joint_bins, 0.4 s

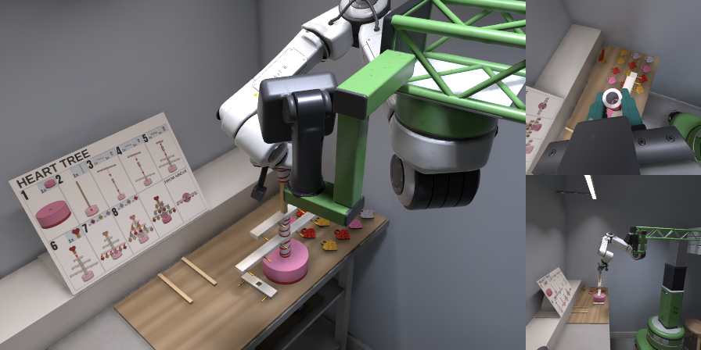R joints 50 113 -103 131 -105 103 -34, 688 -102 346, 26 -66 -71, -93 -37 0, 27. Torso joints 502. Base. Camera 169 640 962, 50 -64 -58, -81 -59 -4

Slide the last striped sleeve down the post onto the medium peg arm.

113 106 97 123 103 124 146 65 128 128 128 128
